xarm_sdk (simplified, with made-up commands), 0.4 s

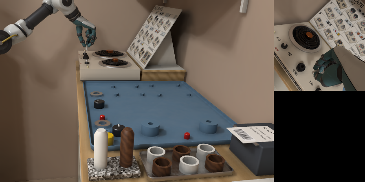R 587 -252 140, 6 1 -100, 99 -15 6, 2, tips 15 38 124, 24 54 125, 6 56 125, -10 42 60, -21 41 54. Base. Camera -161 -1368 369, 67 68 -32, 73 -69 6
arm.set_servo_cartesian([587.4, -251.8, 140.3, 176.7, -1.3, 81.6])
arm.set_gripper_position(21)
arm.move_thumb(15.0, 37.6, 123.5)
arm.move_index(23.7, 54.2, 125.4)
arm.move_middle(6.1, 55.9, 124.9)
arm.move_ring(-9.6, 41.9, 59.7)
arm.move_little(-21.5, 40.8, 53.6)
base.move(0.0, 0.0, 0.0)

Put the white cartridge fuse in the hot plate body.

arm.set_servo_cartesian([605.1, -217.1, 124.3, 176.2, -1.5, 88.6])
arm.set_gripper_position(0)
arm.move_thumb(15.2, 41.6, 122.3)
arm.move_index(22.8, 52.3, 124.1)
arm.move_middle(6.0, 54.0, 124.0)
arm.move_ring(-9.7, 41.9, 59.8)
arm.move_little(-21.0, 40.3, 53.9)
base.move(0.1, 0.0, 0.0)
